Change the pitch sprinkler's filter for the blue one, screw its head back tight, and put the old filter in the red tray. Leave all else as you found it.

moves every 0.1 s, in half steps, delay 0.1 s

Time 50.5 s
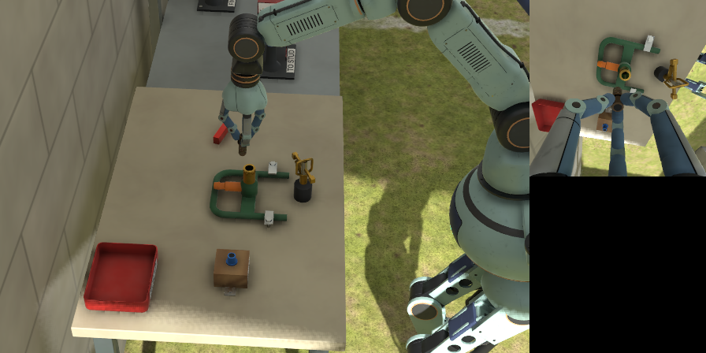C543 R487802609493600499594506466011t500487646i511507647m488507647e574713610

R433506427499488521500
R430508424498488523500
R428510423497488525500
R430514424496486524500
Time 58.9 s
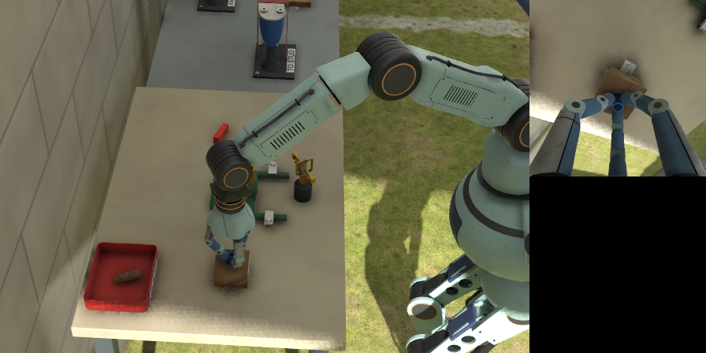C543 R485835556500600500599500485012t500487646i512507646m488507646e559736584

R500450500
R502434501500502500500
R502420507500504500500
R502414518500508500500
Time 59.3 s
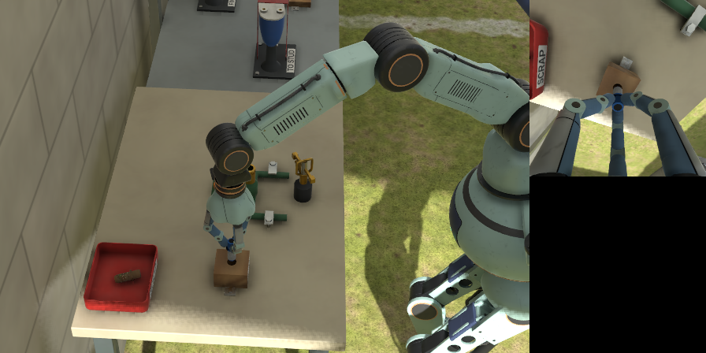C543 R485824556500600500599500484012t500487646i512507646m488507646e561732585

R505422540500512500500
R508440560501516498500
R511466581501518498500
R514484592500518500500
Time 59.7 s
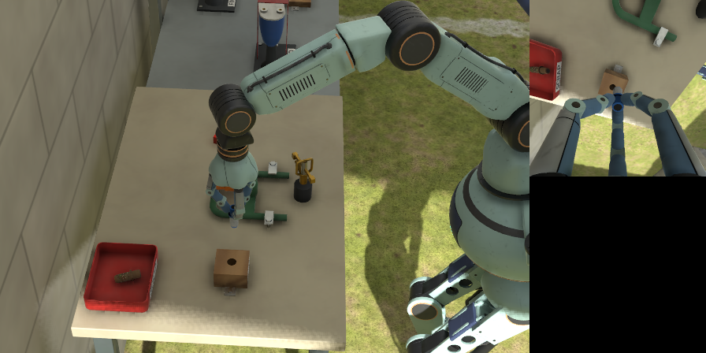C543 R487809569500600500596500473012t500487646i512507646m488507646e567722593

R513494598500520500500
R515498601501520498500
R513500598503520499500
R514500597502520501500
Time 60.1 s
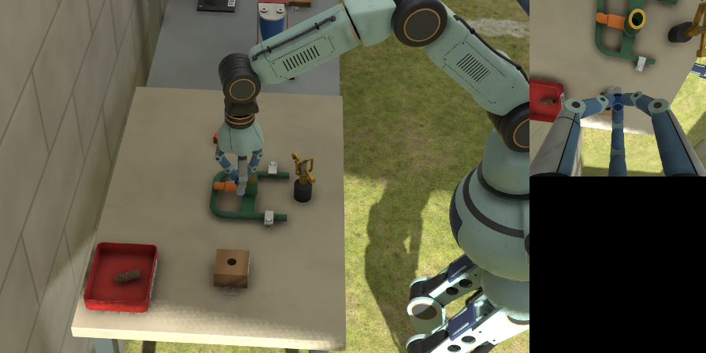C543 R490808591500600500591500459012t500487646i512507646m488507646e571716602

R515500599500518500500
R515502595500518500500
R510506578502512501500
R508514560503506499500
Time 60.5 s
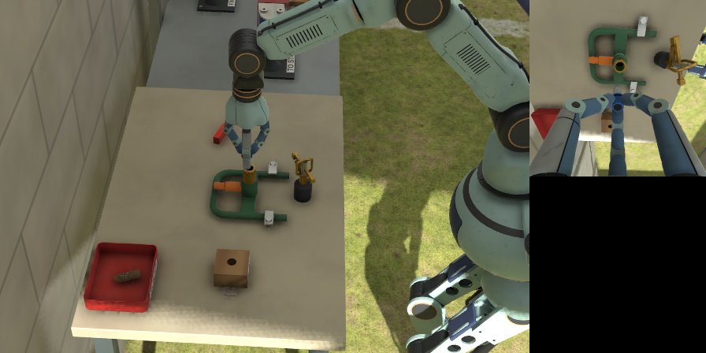C543 R493808609500600499585500448012t500487646i512507646m488507646e574714609

R504524536
R503530516
R502520507
hold
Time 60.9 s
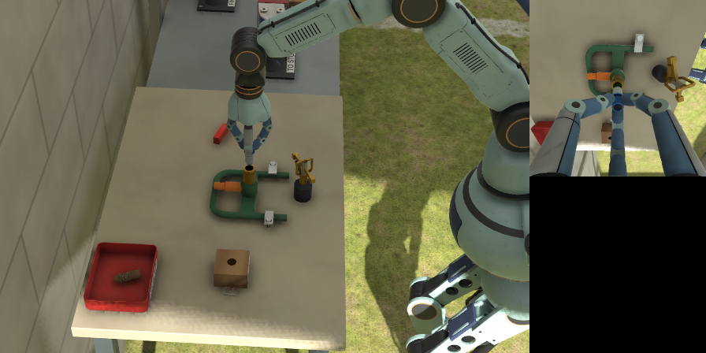C543 R493813616500600500585500447012t500487646i512507646m488507646e573715612

hold
hold
R499508497
R499514497
R501518498
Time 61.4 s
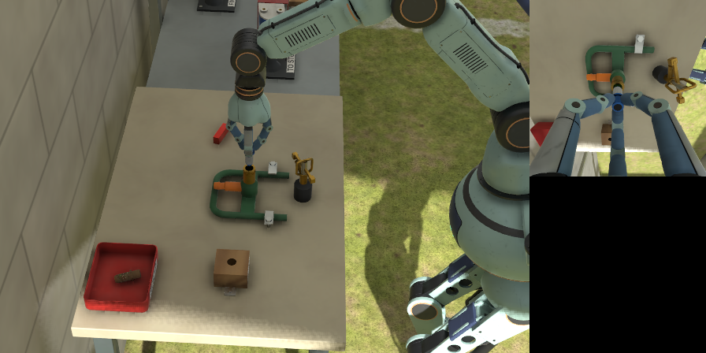C543 R493814616500600500585500447012t500487646i512507646m488507646e572715612

R500520500
R500522500
R500524500
R500530500
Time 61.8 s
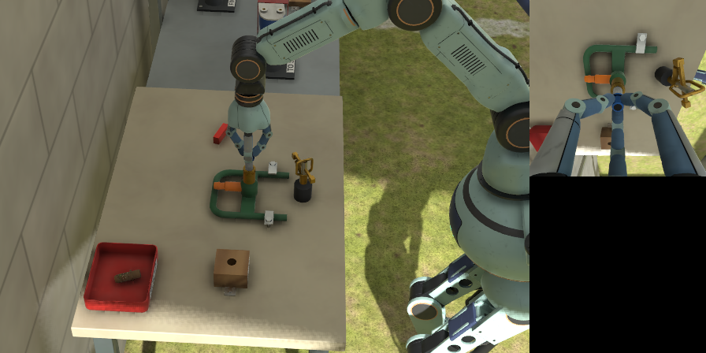C543 R494819616500600500585500447011t500487646i512507646m488507646e570717612

R500536500
R500532500
R500524500
R500512500
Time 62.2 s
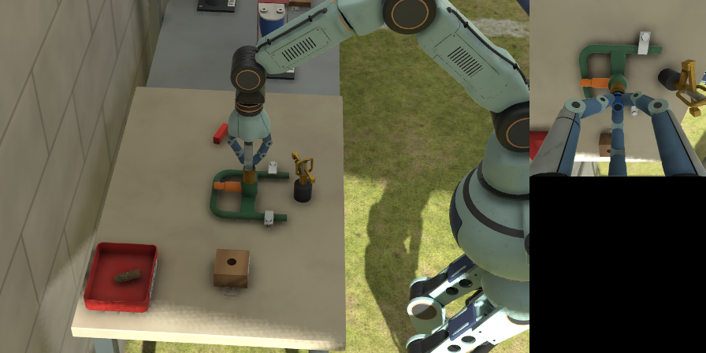C543 R493825616500600500585500447011t500487646i512507646m488507646e568719612

Rt500509496i489494494m512494494
Rt500503499i496498498m504498498
R500504500t500499500i501501500m499501500
Rt500497500i503502500m497502500
Rt500495500i504502500m496502500
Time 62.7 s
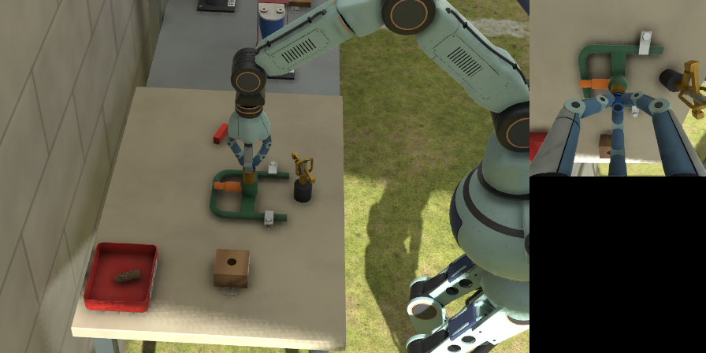C543 R493825616500600500585500447015t500485646i513507646m486508646e568719612

Rt500491500i508505500m492504500
Ri506504501m494503501
hold
R500498500t500494501i506503501m495504501
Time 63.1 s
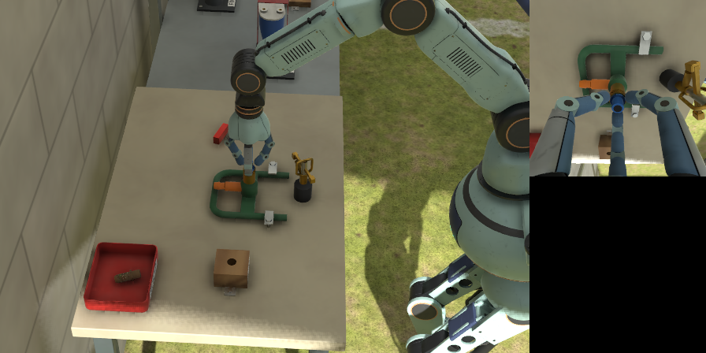C543 R494826616500600500585500447029t500477646i519511646m480511646e568719612

R500484500t500484500i514508500m486509500
R500466500m487508500
R506452500500502500500
R517448500t500497500
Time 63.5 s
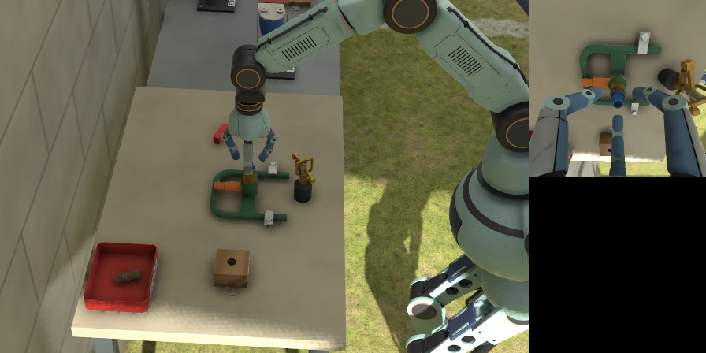C543 R494821616500600500585500447059t500462646i532518646m468519647e571716612

R536460500500502500500
R555480501
R574496501500502500500
R587506501500504500500
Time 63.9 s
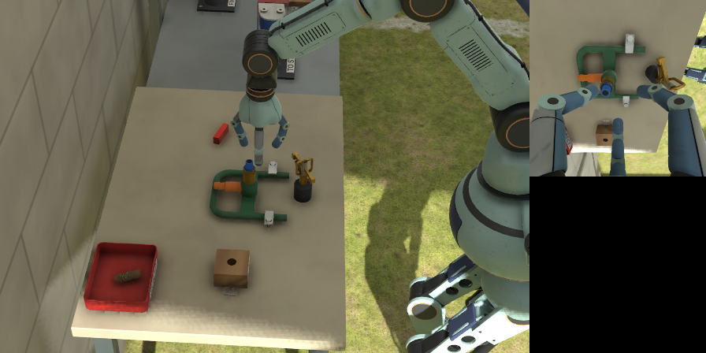C543 R503814616500600500584500446063t500460646i534520646m466520647e581708612

R589510502
R578508501499502497500
R559506502
R538504501
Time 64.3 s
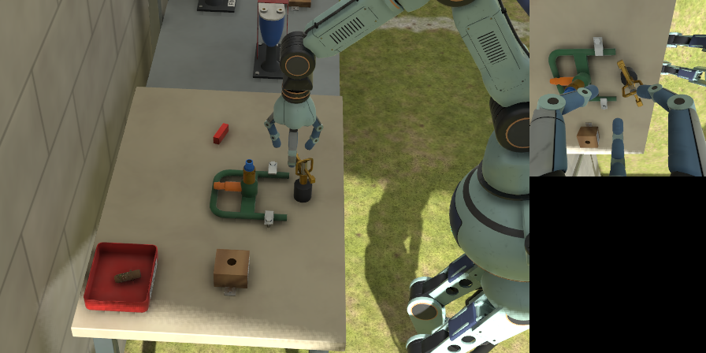C543 R521815616500600500583500444063t500460646i534520646m466520647e592701612

R519502500
R506502500500502500500
hold
R498500499
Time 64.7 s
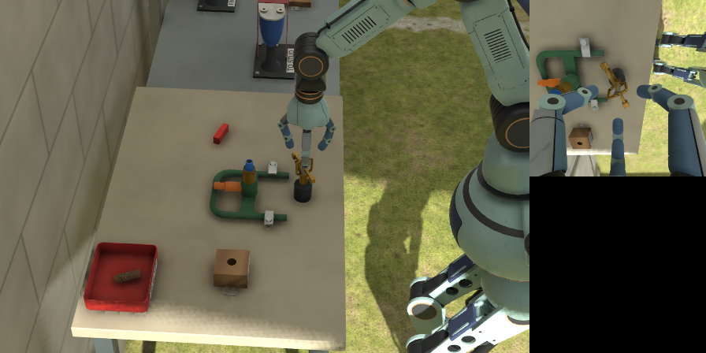C543 R525816616500600500582500443063t500460646i534520646m466520647e594700612

R498502499
R500518500
R499538502
R499560502
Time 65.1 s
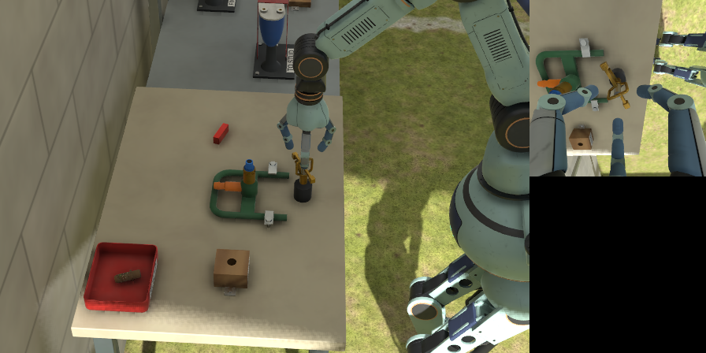C543 R524819616500600500582500443063t500460646i534520646m466520647e591701612

R500580500t500504500i497498500m503498500
R500586500t500505499i493496499m507495498
R500580500t500504500i497498500m504497500
R500564500t500504500i497498500m503498500
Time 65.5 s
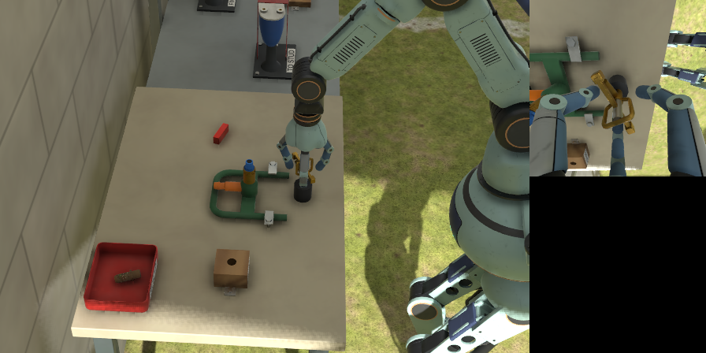C543 R524836616500600500582500443054t500464646i530517646m470517646e580708613

R500542500t500504499i495497499m505497499
R500520500t500511497i485491495m515492495
Rt500502500i497499500m503498500
Rt500506499i493496498m507496498
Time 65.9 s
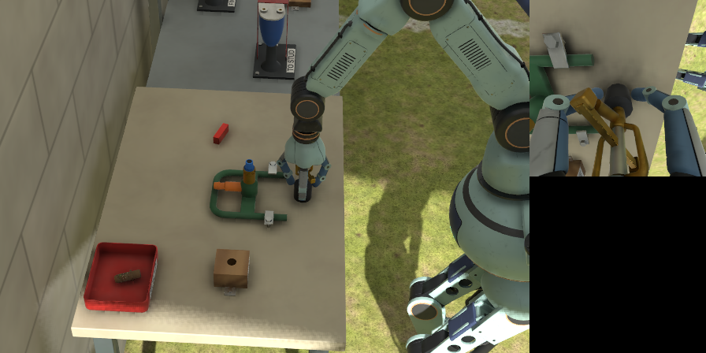C543 R524844616500600500582500443041t500470645i524514645m476514645e577711613

Rt500500501i499500501m502500501
Rt500509497i487493495m514493495
Rt500518493i477487488m524487488
Rt500521491i473485485m527485484
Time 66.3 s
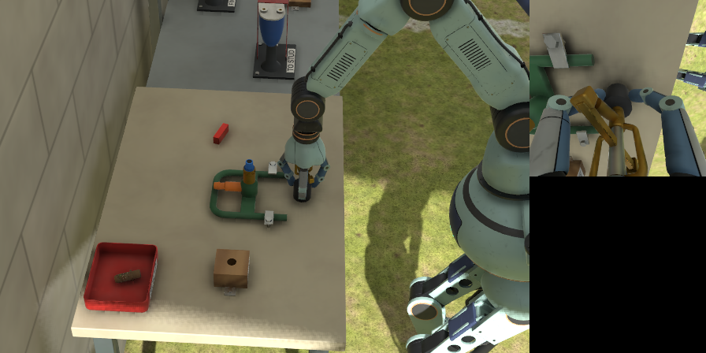C543 R524843616500600500582500443037t500472645i522512645m478512645e577711613

Ri474486485
hold
hold
R500478500
